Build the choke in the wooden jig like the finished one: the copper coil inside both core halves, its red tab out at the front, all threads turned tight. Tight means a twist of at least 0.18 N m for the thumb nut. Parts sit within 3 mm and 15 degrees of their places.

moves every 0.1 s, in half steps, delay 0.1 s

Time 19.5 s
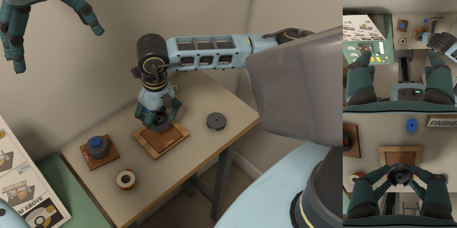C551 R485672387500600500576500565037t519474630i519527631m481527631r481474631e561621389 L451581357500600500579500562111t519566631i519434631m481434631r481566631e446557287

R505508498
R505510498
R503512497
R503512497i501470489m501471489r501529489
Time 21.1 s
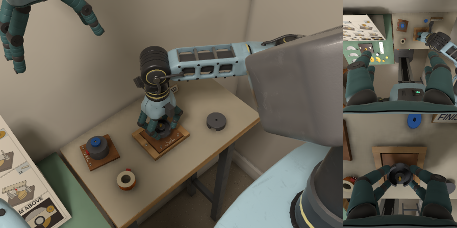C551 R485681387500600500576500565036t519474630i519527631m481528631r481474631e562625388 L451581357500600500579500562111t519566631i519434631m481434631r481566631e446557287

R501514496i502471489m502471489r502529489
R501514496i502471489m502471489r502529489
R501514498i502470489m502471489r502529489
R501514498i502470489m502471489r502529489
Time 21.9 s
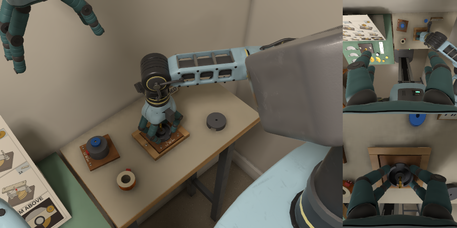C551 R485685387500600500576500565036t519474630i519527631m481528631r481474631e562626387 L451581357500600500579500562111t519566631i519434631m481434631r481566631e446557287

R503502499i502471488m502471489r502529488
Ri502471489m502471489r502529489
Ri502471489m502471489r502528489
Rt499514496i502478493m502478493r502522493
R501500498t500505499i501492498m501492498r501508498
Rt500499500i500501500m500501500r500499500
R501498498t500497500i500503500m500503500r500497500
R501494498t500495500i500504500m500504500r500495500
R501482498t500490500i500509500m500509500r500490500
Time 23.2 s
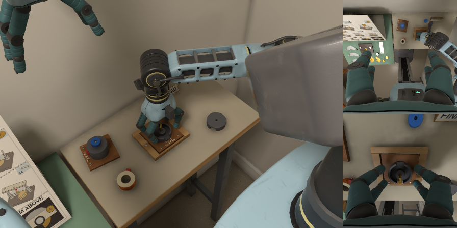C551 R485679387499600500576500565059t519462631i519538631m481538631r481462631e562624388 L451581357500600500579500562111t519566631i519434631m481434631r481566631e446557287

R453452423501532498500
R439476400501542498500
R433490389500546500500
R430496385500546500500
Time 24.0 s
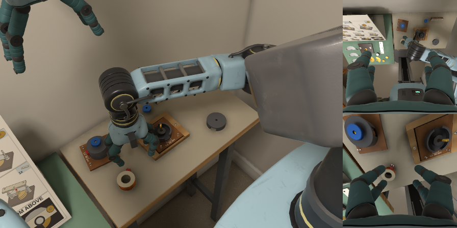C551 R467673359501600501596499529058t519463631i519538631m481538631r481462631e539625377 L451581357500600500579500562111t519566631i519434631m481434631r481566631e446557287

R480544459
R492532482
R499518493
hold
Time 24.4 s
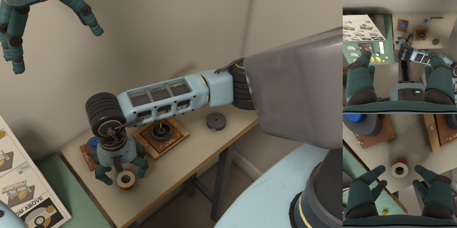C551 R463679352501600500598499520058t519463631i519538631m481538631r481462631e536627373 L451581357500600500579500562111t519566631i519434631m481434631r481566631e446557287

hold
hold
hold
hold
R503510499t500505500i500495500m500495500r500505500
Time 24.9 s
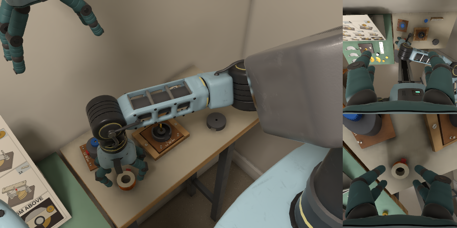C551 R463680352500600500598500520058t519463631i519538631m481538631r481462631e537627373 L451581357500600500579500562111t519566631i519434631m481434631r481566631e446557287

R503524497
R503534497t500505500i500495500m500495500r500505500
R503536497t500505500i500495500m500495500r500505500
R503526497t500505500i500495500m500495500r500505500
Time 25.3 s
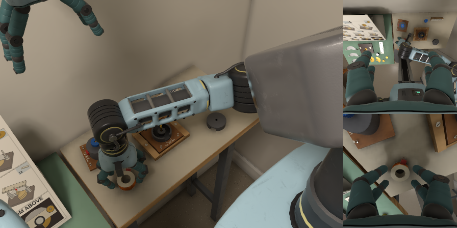C551 R463684352500600500598500520047t519469631i519533631m481532631r481467631e537629373 L451581357500600500579500562111t519566631i519434631m481434631r481566631e446557287

Rt500505500i500495500m500495500r500505500
Rt500505500i500495500m500495500r500505500
Rt500505500i500495500m500495500r500505500
R503500499500498500500t500505500i500495500m500495500r500505500
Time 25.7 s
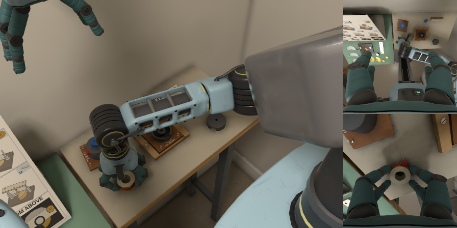C551 R463686352500600500598500520036t519475631i519527631m481527631r481473631e537630372 L451581357500600500579500562111t519566631i519434631m481434631r481566631e446557287

Rt500505500i500495500m500495500r500505500
Rt499500500i500495500m500495500r500505500
Rt500499500i500498500m500498500r500505500
Ri500501500m500501500r500505500
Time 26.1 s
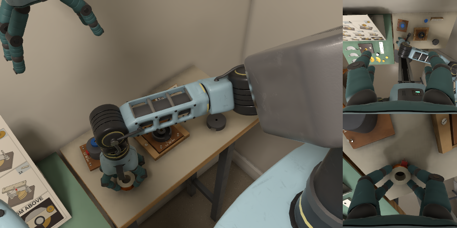C551 R463686352500600500598500521030t519478631i519524631m481523631r481479631e537630372 L451581357500600500579500562111t519566631i519434631m481434631r481566631e446557287

Rt500505499i500495499m500494499r500505499
Rt500511496i500485495m500485495r500514495
Rt500513496i500481494m500481494r500517494
Rr500517494
Ri500482494m500482494
R503496499i500481494r500517494
R503484499t500512496i500481493m500482493r500517493
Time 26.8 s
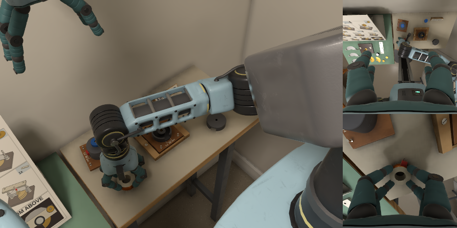C551 R463686352500600500598500521027t519479630i519522631m481521631r481480631e537630372 L451581357500600500579500562111t519566631i519434631m481434631r481566631e446557287

R502466501500502500500r500518493e499494502
R505434504500510500500i500481493m500481493
R507410509500522500500i500480493r500519493
R516410524500548500500t499513496i500479492m500479492r500520492
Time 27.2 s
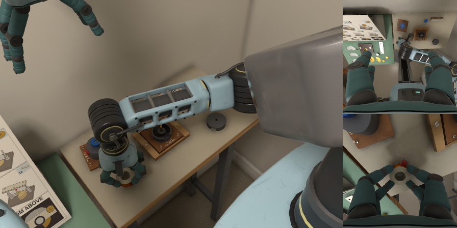C551 R464679352500600500599500517025t520480630i519522631m481521631r481480631e537628374 L451581357500600500579500562111t519566631i519434631m481434631r481566631e446557287

R526426538500574500500t499514495i500476490m500477490r500523490
R534454550500594500500
R536474555500604500500
R538490556500608500500m500477491r500522491e540506525
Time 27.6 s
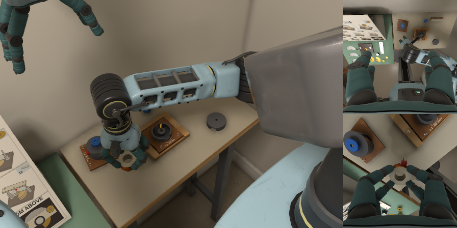C551 R468670359500600500597500474025t520480630i519521631m481521630r481480631e541626378 L451581357500600500579500562111t519566631i519434631m481434631r481566631e446557287

R538496556500610500500e539498526
R538498556500610500500e540504523
R538498556500610500500e539506520
R538498556500610500500
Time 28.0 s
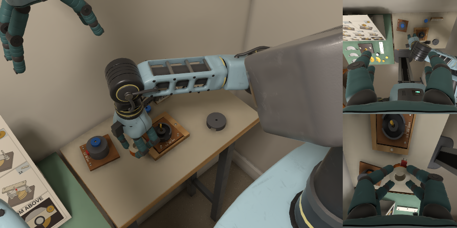C551 R473669368500600500566500424025t520480630i519521631m481521630r481480631e548627381 L451581357500600500579500562111t519566631i519434631m481434631r481566631e446557287

R538498556501610498500e538500518
R538498556501610498500e537492519
R538498556501610498500
R536498555500610500500
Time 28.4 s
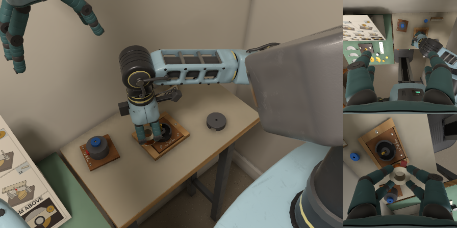C551 R479669377500600500512500401025t520480630i519521631m481521630r481480631e554627384 L451581357500600500579500562111t519566631i519434631m481434631r481566631e446557287

R536500555500608500500
R534512550500598500500
R528526542500584500500
R519536527500556500500
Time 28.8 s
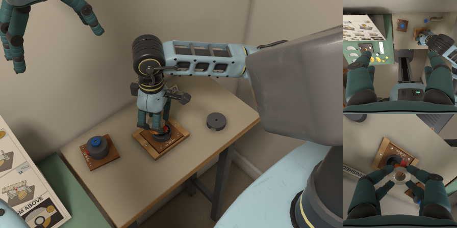C551 R484671385500600500459500409025t520480630i519521631m481521630r481480631e560628385 L451581357500600500579500562111t519566631i519434631m481434631r481566631e446557287

R512540513
R505530504
R503518499503504499500
hold
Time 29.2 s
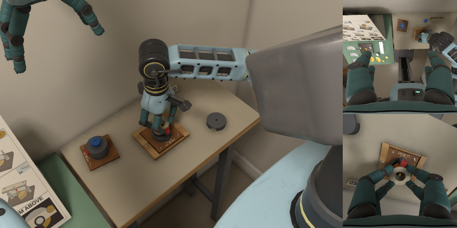C551 R485676387500600500447500415025t520480630i519521631m481521630r481480631e561631385 L451581357500600500579500562111t519566631i519434631m481434631r481566631e446557287

R501500498
R501498498500500500500i501477491m501477491r501522491
Ri501477491m501477491r501522491
Ri501477491m501477491r501522491
Ri501476490m501477490r501522490
Ri501476490m501477490r501522490
Ri501476491m501477491r501522491
Ri501476491m501477491r501522491
Ri502476491m502477491r502522491
Ri502476490m502477490r502522490
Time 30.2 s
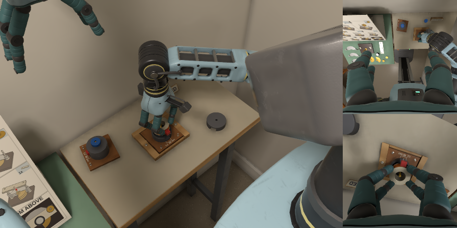C551 R485677387500600500447500415025t520480630i519521631m481521630r481480631e561631385 L451581357500600500579500562111t519566631i519434631m481434631r481566631e446557287

R503500499500504500500i502476490m502477491r502522491
R503504497500506500500t498514496i502476490m502477491r502522491
R503508497i502476490m502477491r502522491
R501512496i502476490m502477491r502522491
R501512498t499514495i502476490m502477491r502522491
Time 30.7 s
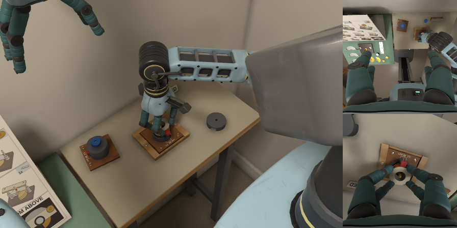C551 R485677387500600500445500416025t519480631i519521631m481521631r481480631e561631385 L451581357500600500579500562111t519566631i519434631m481434631r481566631e446557287

R501514498i502476490m502477491r502522491
R501514498i502476490m502477491r502522491
R501514498i502476490m502477491r502522491
R501512498i502476490m502477491r502522491
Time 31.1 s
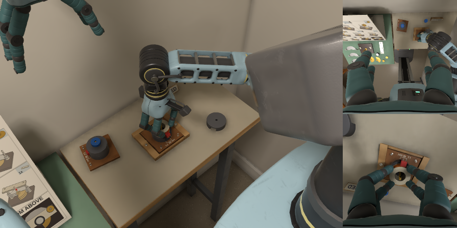C551 R485680387500600500445500416025t519480630i519521631m481521631r481480631e561632384 L451581357500600500579500562111t519566631i519434631m481434631r481566631e446557287

R501508498i502476490m502477491r502522491
Ri502476490m502477491r502522491
Ri502476490m502477491r502522491
Ri502476490m502477491r502522491
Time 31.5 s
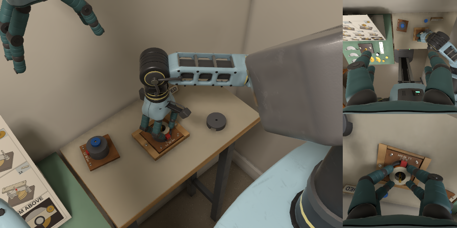C551 R485682387500600500445500416025t519480631i519521631m481521631r481480631e561632384 L451581357500600500579500562111t519566631i519434631m481434631r481566631e446557287

Ri502476490m502477491r502522491
Ri502476490m502477491r502522491
Rt499511497i502482493m502482494r502517494
Rt500504499i501494498m501494498r501506498
R501496498t500499500i500501500m500501500r500499500
Rt500497500i500503500m500503500r500497500
R501492498t500495500i500505500m500505500r500495500
R501478496t499483500i500517500m500517500r500482500
R505464498500498500500t499478500i500522500m500522500r500477500
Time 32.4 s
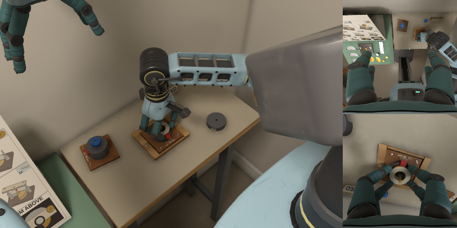C551 R485681387500600500445500416034t519475631i519526631m481525631r481476631e561632384 L451581357500600500579500562111t519566631i519434631m481434631r481566631e446557287

R523446503500482500500t499484500i500516500m500516500r500483500
R544438509500462500500t500494500i500507500m500507500r500492500
R571450518500434500500
R594470525500412500500
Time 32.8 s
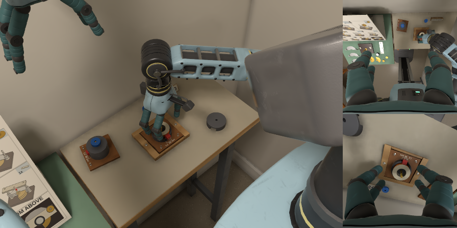C551 R489673388500600500455500411069t519457631i519543631m481542631r481457631e566629387 L451581357500600500579500562111t519566631i519434631m481434631r481566631e446557287

R609490529500398500500
R615498529500390500500
R619502531501388498500
R615504529501388498500
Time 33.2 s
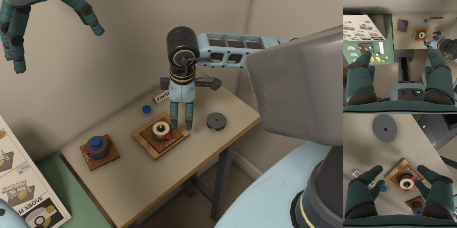C551 R505671392499600500507501400069t519458631i519543631m481542631r481457631e584625389 L451581357500600500579500562111t519566631i519434631m481434631r481566631e446557287

R608524526499396497500
R595542521499408497500
R568554514501434498500
R542552508501460498500
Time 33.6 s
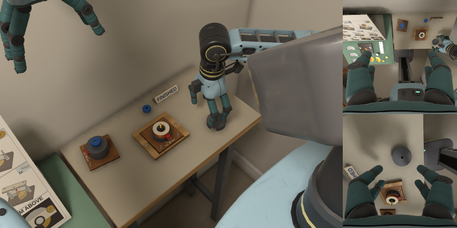C551 R521675397499600500557500418069t519458631i519543631m481542631r481457631e599622387 L451581357500600500579500562111t519566631i519434631m481434631r481566631e446557287

R518536503
R507520499
hold
hold
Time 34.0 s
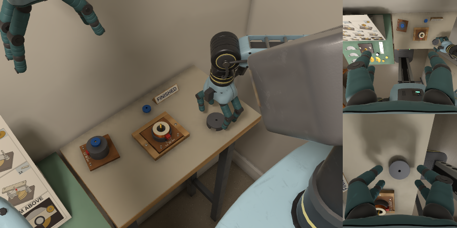C551 R525681398500600500567500426069t519458631i519543631m481542631r481457631e600623387 L451581357500600500579500562111t519566631i519434631m481434631r481566631e446557287

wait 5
R499498497
hold
hold
R498512499t500505500i500495500m500495500r500505500
R496526499500498500500
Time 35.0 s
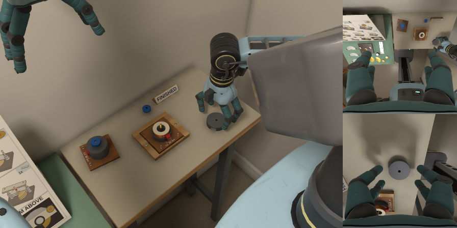C551 R525681398500600500567500426069t519458631i519543631m481542631r481457631e600623387 L451581357500600500579500562111t519566631i519434631m481434631r481566631e446557287

R496538499t500505500
R497542497t500505500i500495500m500495500r500505500
R499532497500498500500t500505500i500495500m500495500r500505500
Rt500505500i500495500m500495500r500505500
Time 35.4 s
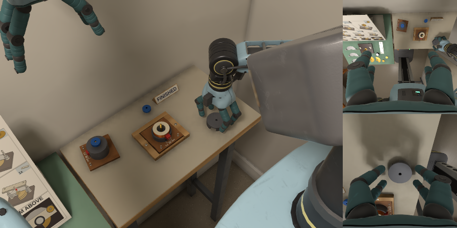C551 R524687398500600500567500426056t519464631i519537631m481537631r481463631e599625386 L451581357500600500579500562111t519566631i519434631m481434631r481566631e446557287

Rt500505500i500495500m500495500r500505500
Rt500505500i500495500m500495500r500505500
Rt500505500i500495500m500495500r500505500
Rt500505500i500495500m500495500r500505500
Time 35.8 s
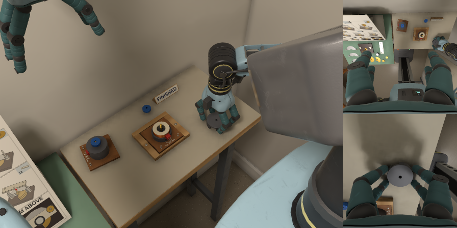C551 R524688398500600500568500427045t519470631i519532631m481531631r481468631e599625386 L451581357500600500579500562111t519566631i519434631m481434631r481566631e446557287

R501498498t500500499i500499500m500495500r500505500
Rt500499500m500499500r500506500
Rt500501500i500498500m500498500r500501500
Rt500510498i500487497m500488497r500512497
